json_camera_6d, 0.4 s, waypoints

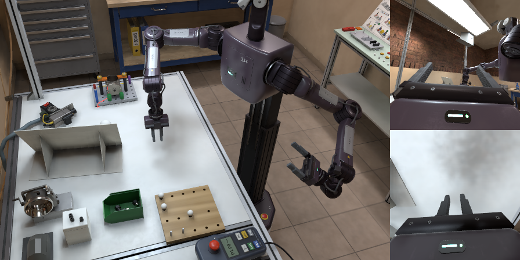R -181 42 1761, 1 86 51, 98 -12 18, 25. L 370 96 1381, -76 -62 -19, 32 -61 72, 110. Base. Camera 1282, 3 -76 -65
{"right": {"position": [-0.181, 0.042, 1.761], "rotation": [-0.218, -0.493, 0.842, 0.976, -0.117, 0.185], "gripper": 0.025}, "left": {"position": [0.370, 0.096, 1.381], "rotation": [0.564, -0.491, -0.664, 0.322, -0.610, 0.724], "gripper": 0.110}, "base": [0.000, 0.000, 0.000]}

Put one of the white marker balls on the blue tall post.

{"right": {"position": [-0.183, 0.046, 1.759], "rotation": [-0.218, -0.497, 0.840, 0.976, -0.120, 0.182], "gripper": 0.025}, "left": {"position": [0.368, 0.101, 1.378], "rotation": [0.562, -0.489, -0.667, 0.323, -0.613, 0.721], "gripper": 0.110}, "base": [0.080, 0.034, 0.099]}
